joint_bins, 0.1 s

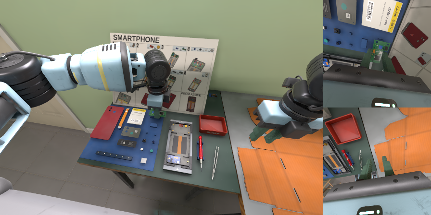R joints 149 55 -111 123 -78 82 66, 436 -242 118, 0 0 -100, -1 -100 0, 30. L joints 123 22 -94 90 89 -86 -23, 544 77 42, 0 0 -100, 100 -1 0, 30. Torso joints 307. Base. Head 9 49. Camera 222 12 442, 65 10 -75, 15 -99 0

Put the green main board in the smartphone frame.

127 128 128 128 128 128 128 69 128 120 127 131 126 129 139 65 129 128 128 128 128 128
